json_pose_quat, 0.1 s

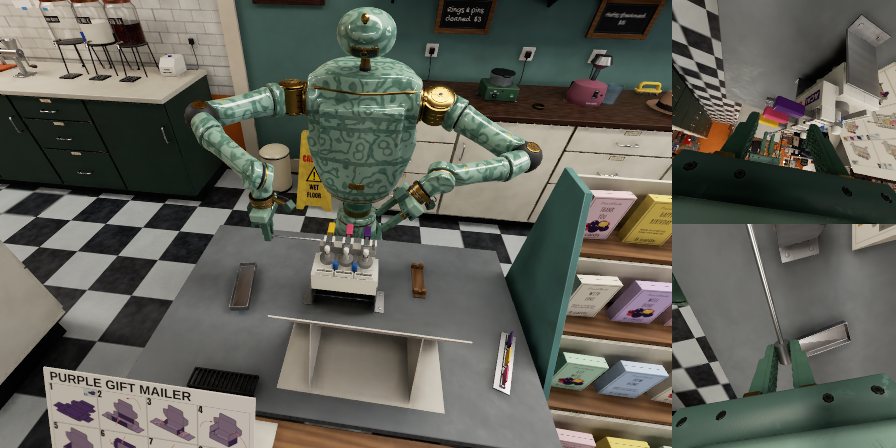R 449 -240 192, 0 1 -100, 100 1 0, 17. L 376 96 231, 17 -72 -68, 97 24 -1, 61. Base. Camera 1133 56 858, -75 -10 -66, -14 99 1
{"right": {"position": [0.449, -0.240, 0.192], "rotation": [0.004, -0.704, -0.710, -0.001], "gripper": 0.017}, "left": {"position": [0.376, 0.096, 0.231], "rotation": [0.314, 0.561, 0.724, -0.251], "gripper": 0.061}, "base": [0.000, 0.000, 0.000]}

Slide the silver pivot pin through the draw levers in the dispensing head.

{"right": {"position": [0.450, -0.240, 0.192], "rotation": [0.005, -0.704, -0.710, -0.001], "gripper": 0.009}}
